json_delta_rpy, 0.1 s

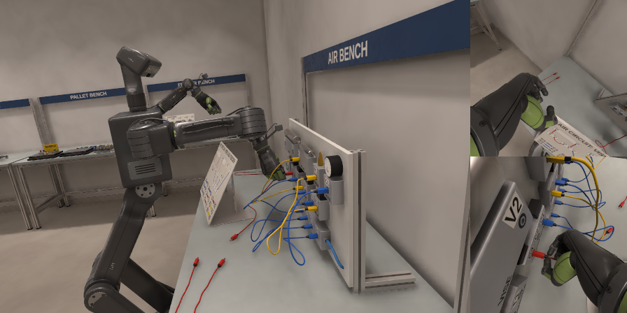R 549 -59 160, 59 22 -78, -27 -85 -45, 0, tips 19 36 107, 19 57 108, 6 43 74, -10 41 66, -21 39 59. L 403 441 410, 25 -65 -72, -68 -64 35, 14, tips 17 -27 106, 17 -67 108, 7 -44 74, -10 -41 65, -21 -39 60. Base. Camera 90 -1081 554, 24 94 -25, 96 -27 -11

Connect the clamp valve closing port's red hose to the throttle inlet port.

{"right": {"position": {"x": -2.0, "y": -0.4, "z": 2.0}, "rotation": {"roll": 0.0, "pitch": 0.3, "yaw": -0.3}, "thumb": {"thumb_x": -0.3, "thumb_y": -5.4, "thumb_z": 0.3}, "index": {"index_x": -0.5, "index_y": 5.6, "index_z": -0.5}}}
